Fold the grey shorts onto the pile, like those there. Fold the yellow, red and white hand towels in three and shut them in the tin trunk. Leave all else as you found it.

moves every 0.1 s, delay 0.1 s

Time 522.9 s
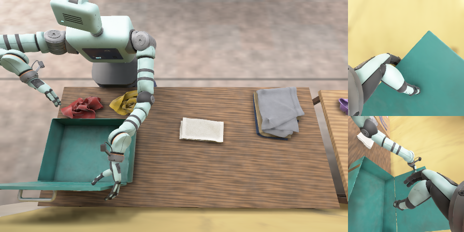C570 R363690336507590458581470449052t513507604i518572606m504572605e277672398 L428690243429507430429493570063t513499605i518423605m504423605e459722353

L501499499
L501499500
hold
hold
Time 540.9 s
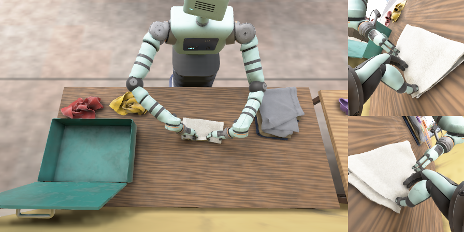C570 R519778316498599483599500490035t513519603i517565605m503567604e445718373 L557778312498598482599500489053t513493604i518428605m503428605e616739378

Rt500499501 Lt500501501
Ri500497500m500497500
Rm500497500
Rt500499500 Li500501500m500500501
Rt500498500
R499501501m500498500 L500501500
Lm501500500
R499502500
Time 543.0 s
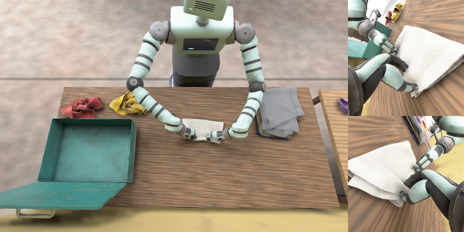C570 R519778316499599483599500490008t514534600i518554604m504556604e445718373 L557778312497598482599501489046t512490605i518429605m504434605e615739378

R499502501t502519491i499481493m500489497 Lt501496500m500505500
Rt503520491i500480493m500489497 L501502500t501496500m500505500
Rt503521489i499480492m500488496 Lt501495500i500501500m500506500
Rt504522489i499480492m500488496 Li500501500
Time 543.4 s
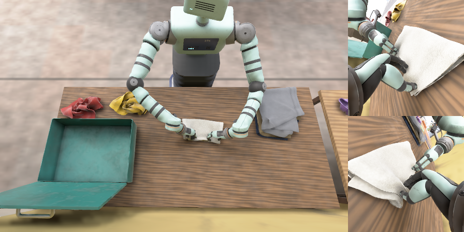C570 R519778316499599483599500490006t513534601i519551604m503553604e446718373 L557778312497598482599501490042t512487605i518428605m504438606e615739378

Rt504523488i498480491m501488496 Lt501495500m500506499
Lm500507499
Rt506524488i501479491m501488496 Lt501495500
R498503501 Li500501500m500502499
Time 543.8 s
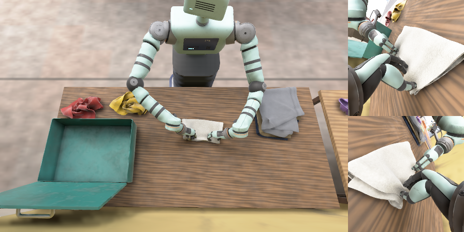C570 R519778316499599483599499490005t513534602i520550604m504552605e446718373 L557778312497598482599501489039t512485605i517428605m504440606e615739378

Rm500487495 Lt501495500
Rt505525487i498479491 Lt501495500
Lt501495500
Rt505526486m500487495 Lt501494499
Ri499479490 L500503500
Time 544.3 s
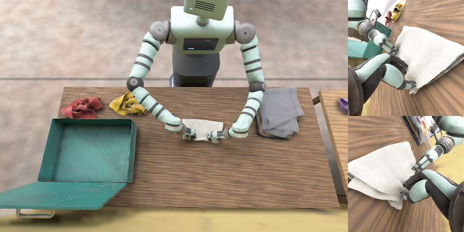C570 R519778316499599483599499490004t510533602i517549605m503551605e446718373 L557778312498598482599501490035t512482605i517427605m504441605e615739378

Lt501494499
R498502500t506527486i499479490m502487495 L500502501i500502501
hold
Rm501487494 Li501501500
R498503501t505528485i497478490 Li501500500
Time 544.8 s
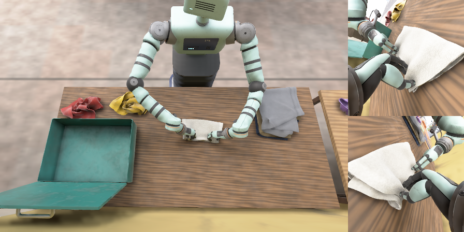C570 R519778316499599483599499490004t512533603i519549605m504550605e446718373 L557778312497598482599501490033t512479604i517426605m504441605e615739378

Rm500486494
Ri497478489 Lt501496500
hold
Rt505529484
R498502501 Lt501496500
Rt505529484
R498503501 Lt501496500
Lt500495500
hold
Lt501494499
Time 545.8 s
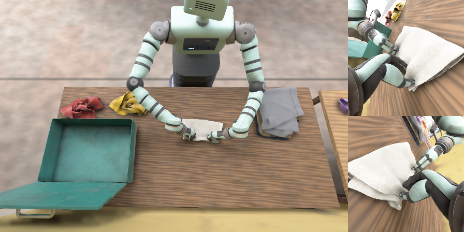C570 R519778316499599483599499490004t512533603i519548605m504550606e445718373 L557778312498598482599501490031t512476605i517426605m504441605e615739378

L500502500t501493499
hold
hold
Lt501495500
hold
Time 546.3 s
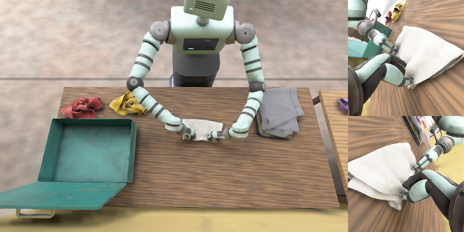C570 R519778316499599483599499490004t512533603i519548605m504550606e445718373 L557778312497598482599501490027t512472605i518425605m504441605e615739378

Lt500495500
L500502501t500493499
Lt500492499
Lt501495499m500501500
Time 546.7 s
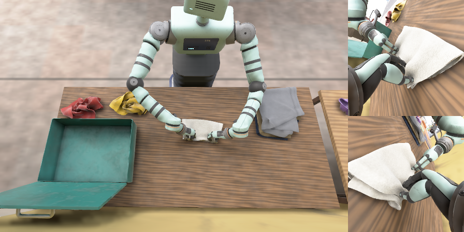C570 R519778316499599483599499490004t512533603i519548605m504550606e445718373 L557778312498598482599501490024t512469605i518425605m504440605e615739378

Lt502485495i500510500m500505499
Lt504474487i500519499m500510497
Lt506467480i499526496m500514495
L500501501t505472482
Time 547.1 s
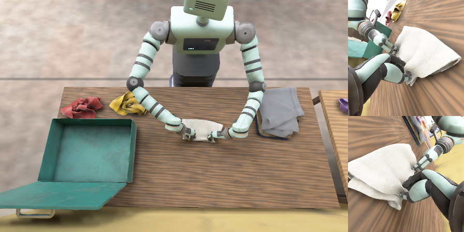C570 R519778316499599483599499490004t512533603i519548605m504550606e445718373 L557778312497598482599501490008t513458601i517433605m503441605e615739378

Lt504477485i500519496
R499502501 L500502500m501514495
Lt504477486
hold
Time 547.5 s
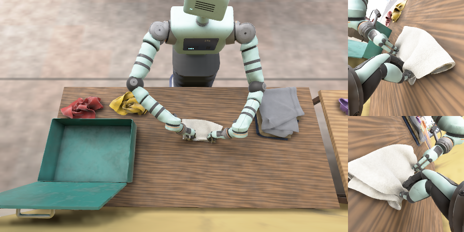C570 R519778316499599483599499490004t512533603i519548605m504550606e445718373 L556778312497598482599501489006t513457601i517435605m503441605e615739378

R499503501 L500501501m501515495
Lt504477485
L500502501i500518496
hold
R500503501 L500501501
L499502501
R500502501
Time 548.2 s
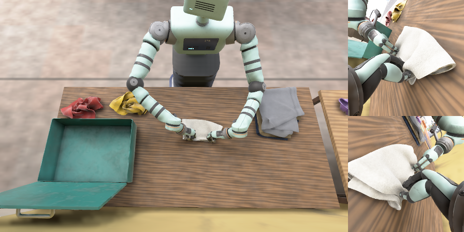C570 R519778316499599483599500490003t512533603i519548605m504549606e446718373 L556778312497598482599501490006t513456601i518436605m504440606e615739378

L500501501t504476485i499517496
hold
R501503501 L499502501
Lm500516495
R501502501
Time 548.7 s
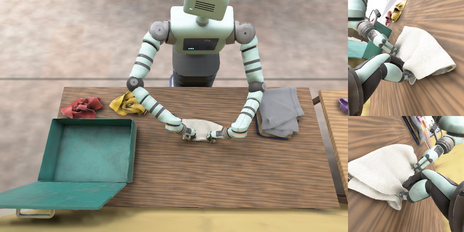C570 R519778316498599483599500490003t512533603i519548605m504549605e446718373 L556778312497598482599501489006t513456602i518436605m504440606e614739378

L499502500m500516494
Lt504475484i499517496m501516494
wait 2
L500501501m500517494
hold
L500502500i500518495
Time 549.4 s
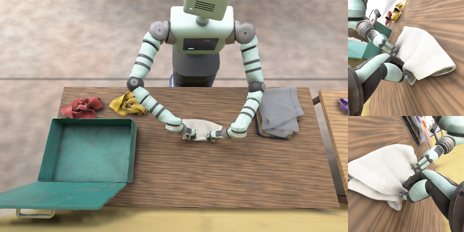C570 R519778316498599483599500490003t512533603i519548605m504549605e446718373 L555778312498598482599501489005t513457602i517437605m502441606e614739378

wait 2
R500500501 L500499501
R500497502 L500495502
R500493503 L501492502
R500489503i497478489m500486493 L501489503500500499500
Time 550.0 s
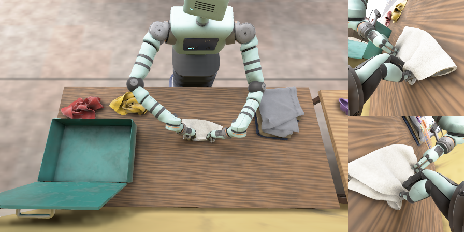C570 R519777316498599483599500490003t512533603i519548605m504549606e445717373 L555777312498598483599500489005t513457602i518437605m502441606e615739378

R499487504 L500486504
R499486504 L500486503t504474484
R499487503t506530484 L500487503
R500487503 L501488503
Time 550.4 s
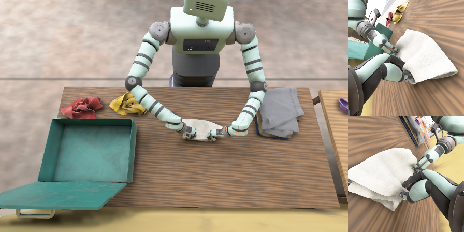C570 R519772317498599483599500490003t511532603i519548605m502548605e444714373 L555772313499598483599500489005t513456602i518437605m502441606e617736377

R500488503 L501488503
R499489502i497477489 L501489503t504474483m502518493
R499491502i497477488 L501491502
R500493503 L500493502i499519495
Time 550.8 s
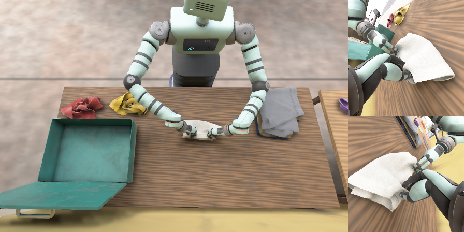C570 R519767317498599483599500490003t511532603i519548606m502548606e443712373 L556767314499598483599500489005t514456602i518436605m503441606e618735377

R500496502t506531483 L500495501
hold
hold
hold
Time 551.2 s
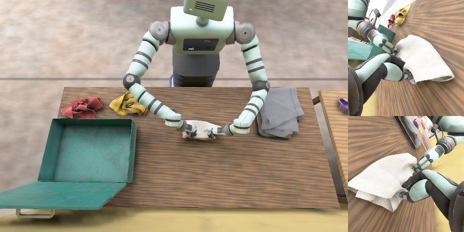C570 R519766318498599483599500490003t511532603i518548606m502548606e443711373 L556766314499598483599500489005t514456602i518436605m504441606e618734377

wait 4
R500494503498500500500 L501494504
R500489506 L501489507498499500500
R500484507497499501500 L501485508497499500500
R500482508496499501500 L501482509497499500500
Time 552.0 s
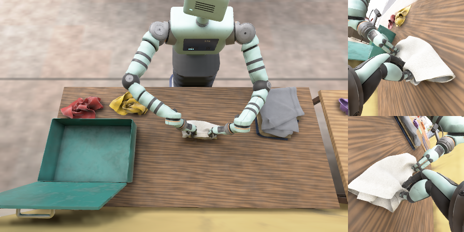C570 R519764319498598481599500490003t511532603i518548606m502548606e441709374 L556763315499598481600499490005t514456602i518436605m504441606e621734377

R500480508496499500500 L502480508497498501500
R500480507497499500500 L501480508497498501500
R500481505497499500500 L501481507497499501500
R500480504497498500500 L501481506497499500500
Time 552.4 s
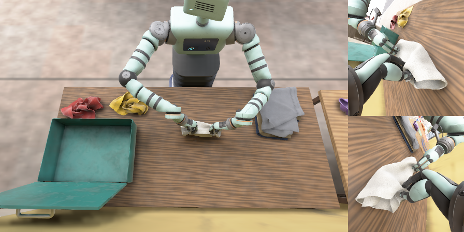C570 R519755321498597476600500491003t511533603i518548606m502548606e438704375 L556755318498597476600500492005t514456602i518436605m504441607e625731378

R500480505497498501500 L500480506497499500500
R499480504497499501500 L500480506497499500500
R500479504497499500500e498488501 L500480505497499500500
R500480503497499500500 L500480505497499500500
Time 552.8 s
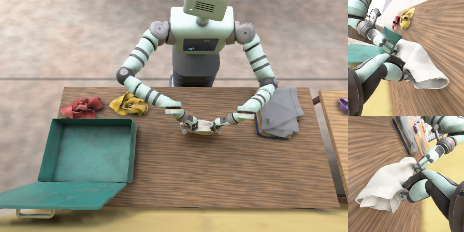C570 R519747323498596471600500494003t511533603i518548606m502548606e437699376 L556747320499596471600499494005t514456602i518436605m504441607e628728378

R500481503497499500500 L500481504497499500500
R500482503497499500500 L500481504497499501500
R499485502497499500500 L500485503498499501500
R499489501 L500489502499499500500
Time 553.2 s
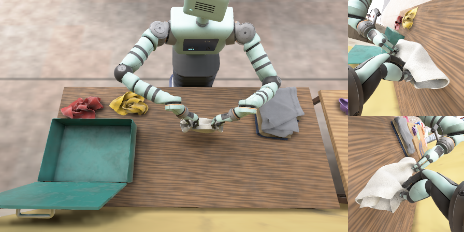C570 R520740323498594467600500495003t511533603i518548606m502548606e436696376 L556740321499594467600500496005t514456602i518436605m504441607e629725378

R500494501
L501497501
hold
hold
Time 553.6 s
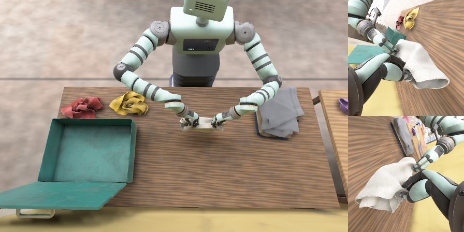C570 R519738323498594466600500495003t511533603i518548606m502548606e436695376 L556738322499594467600500496005t514456602i518436605m504441607e629724378

hold
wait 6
R498491502499499500500 L499491502498500500500
R497484502498499500500 L498484502
R497478502497499500500 L497478503497499500500
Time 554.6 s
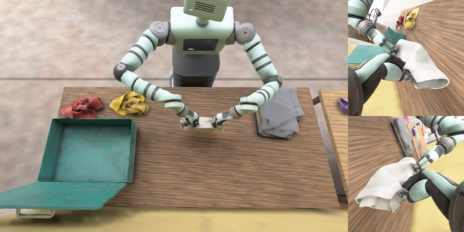C570 R519736323499594465600500496003t511533603i518548606m502548606e435693377 L556736322499594465600500496005t514456602i518436605m504441607e629722377

R496474501497499501500 L496474503497499500500
R496472501497499501500 L496471503497500500500
R496472502497499500500 L497471503497499500500
R496471502497499500500 L497472503496499500500
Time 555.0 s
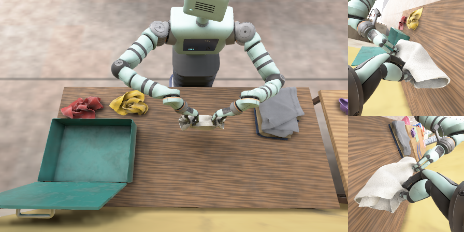C570 R518725323499592461600500498003t511533603i518548606m502548606e434688379 L554725322499592461600500497005t514456602i518436605m504440607e629715375

R496472502497499500500 L496472503496500500500
R496472501497499500500 L496472503497499501500e494488495
R496472501497499500500 L497472503497499501500e494488495
R496473501497500500500 L497474502497499500500e494487496
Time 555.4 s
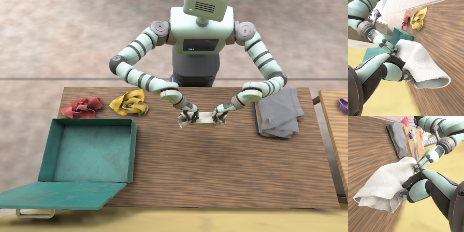C570 R516713323500590457600500499003t511533603i518548606m502548606e433683380 L553713323499590457600500499005t514456602i518436605m504440607e628709374

R496476502497500500500 L497476502497500500500
R497480502497499500500 L497480503497500500500
R498486501 L499486502
R499492501 L500492501
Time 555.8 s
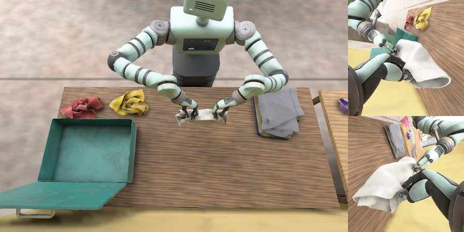C570 R515704323500588453600500500003t511533603i518548606m502548606e433680382 L551704323500588453600500499005t514456602i518436605m504440607e626703373

hold
R500498501
hold
hold
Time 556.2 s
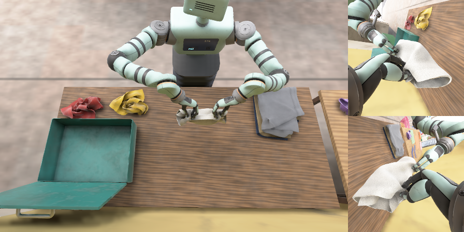C570 R514703323500588453600500500003t511533603i518548606m502548606e433680382 L551703323500588453600500499005t514456602i518436605m504440607e626703373

hold
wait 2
B500497500
B501492500
B502484500
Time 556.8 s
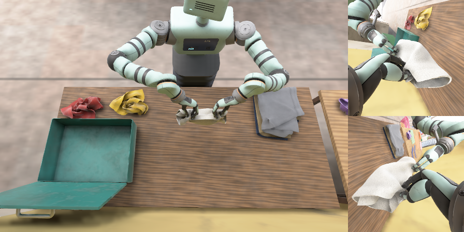C570 R514702323500588453600500500003t511533603i518548606m502548606e431680381 L551703323499588453600500499005t514456602i518436605m504440607e624703372

Lt504474484 B503477500
L495498501 B504470500
B504464500
B505458500
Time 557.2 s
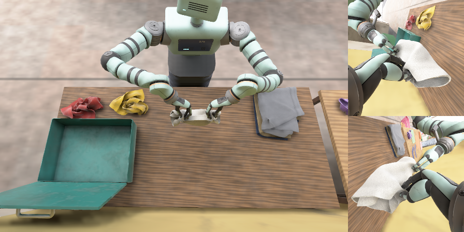C570 R503703322500588453600500500003t511533603i518548606m502548606e419680380 L540703322499588453600500499005t514455602i518436605m504440607e612703371

B506453500
B507447500
B507443500
B507439500
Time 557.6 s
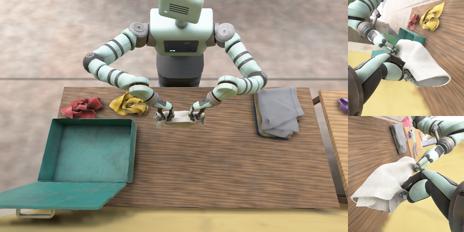C570 R481702319500588453600500500003t511533603i518548606m502548606e396680377 L518703319499588453600500499005t514455602i518436605m504440607e589703368

B508435499
B508433499
B508431500
B508430500
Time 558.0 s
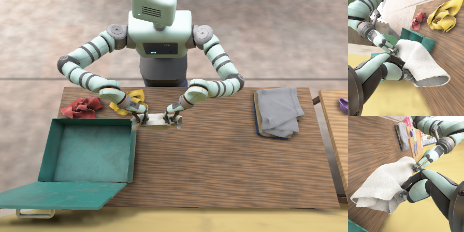C570 R452703316500588453600500500003t511533603i518548606m502548606e366680374 L489703316500588453600500499005t514455602i518436605m504440607e559703365

B509429500
B509429500
B509431500
B508433499
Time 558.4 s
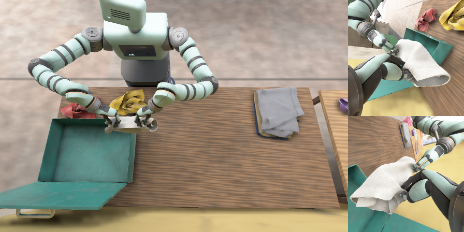C570 R420703312500588453600500500003t511533603i518548606m502548606e335680370 L457703312500588453600500499005t514455602i518436605m504440607e528703361

B508435499
B507438500
B507442500
B507446500
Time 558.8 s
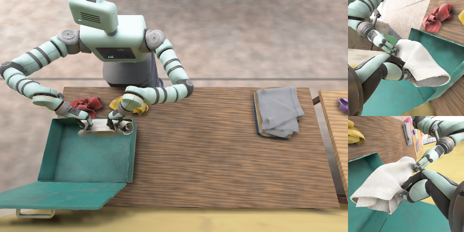C570 R395703310500588453600500500003t511533603i518548606m502548606e314680368 L432703309500588453600500499005t514455602i518436605m504440607e507703359

B506451500
B505457500
B505463500
B504469500
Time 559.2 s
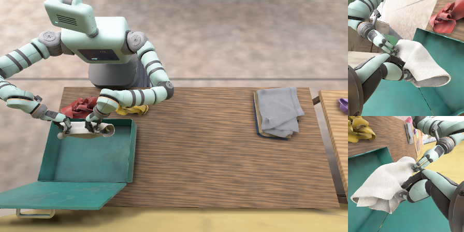C570 R370703307500588453600500500003t511533603i518548606m502548606e288680365 L407703307500588453600500499005t514455602i518436605m504440607e481703356

B503475500
B502482500
B501489500
hold
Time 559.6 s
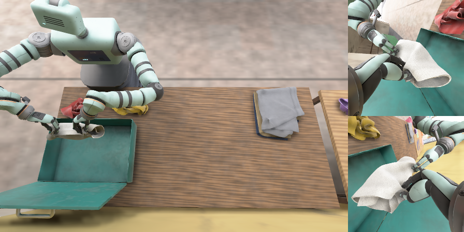C570 R360703306500588453600500500003t511533603i518548606m502548606e279680364 L397703305500588453600500499005t514455602i518436605m504440607e472703355

hold
hold
hold
hold
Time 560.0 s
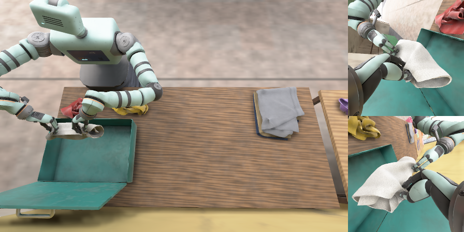C570 R361702306500588453600500500003t511533603i518548606m502548606e279680364 L398703306499588453600500499005t514455602i518436605m504440607e472703355

hold
hold
hold
R501499502 L501500502
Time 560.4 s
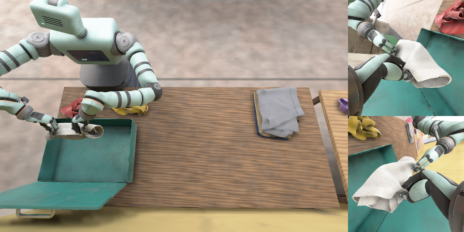C570 R360703306500588453600500500003t511533603i518548606m502548606e279680364 L397703306500588453600500499005t514455602i518436605m504440607e472703355

R501505503501500500500 L501505502501500500500
R500512504 L501512503
R500519504502500500500 L501518505502500500500
R501523505502500500500 L501522505503500500500
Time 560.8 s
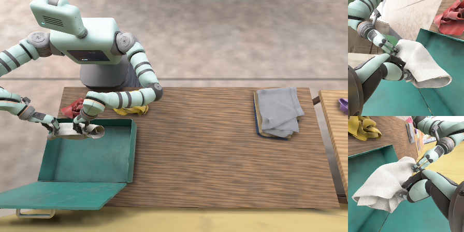C570 R361707307500589454600500500003t511533603i518548606m502548606e278682364 L398707306500589454600500499005t514455602i518436605m504440607e473706355

R501524505502500500500 L501524505503500500500
R501525505503500500500 L501525505502500500500
R501525505503500500500 L501525505502500500500
R501524505502500500500 L501524504503500500500
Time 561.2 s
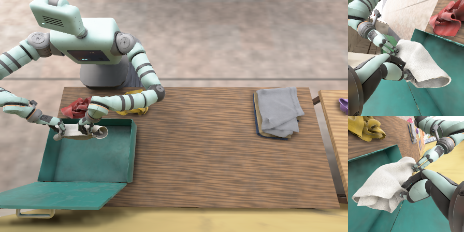C570 R361718308500591458600500500003t511533603i518548606m502548606e277687363 L398718308500591458600500499005t514455602i518436605m504440607e475713357

R500524504502500500500 L501524504503500500500
R500525504503500500500 L501525503503500500500
R500525503503500500500 L500525503503500500500t503474483
R500525502503500500500 L500525503503499500500
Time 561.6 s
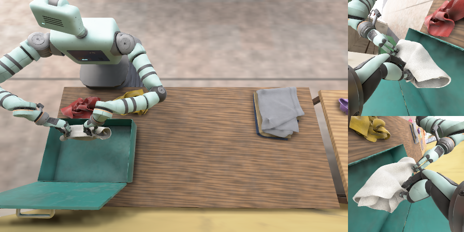C570 R361729310500592461600500499003t511533603i518548606m502548606e277692363 L398729309500592461600500499005t514455602i518436605m504440607e476719359

R500525502503500500500 L501525503503499500500e498520505
R500524503503500500500e502510498 L501524502503500500500
R500523503503500500500 L500523502503500500500
R500520502503500500500 L500520502502500500500
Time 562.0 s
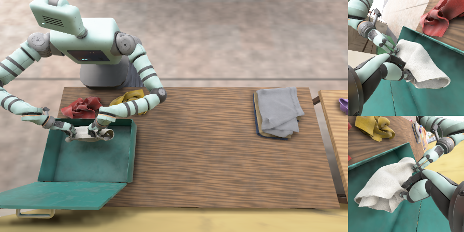C570 R362742310500594466600499499003t511533603i518548606m502548606e277698362 L398742310500594466600500499005t514455602i518436605m504440607e476727362

R499516501 L500516502502500500500
R500511501501500500500 L500511501
R500506501 L500505501
L501500501500500500500
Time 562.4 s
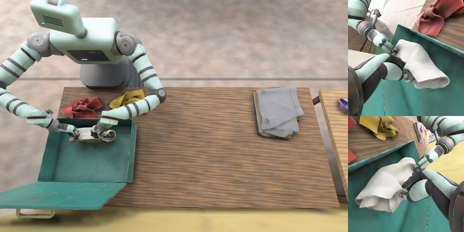C570 R361749310500595469600499499003t511533603i518548606m502548606e277701362 L398749310500595469600500499005t514455602i518436605m504440607e475731363

R500498502
hold
hold
hold
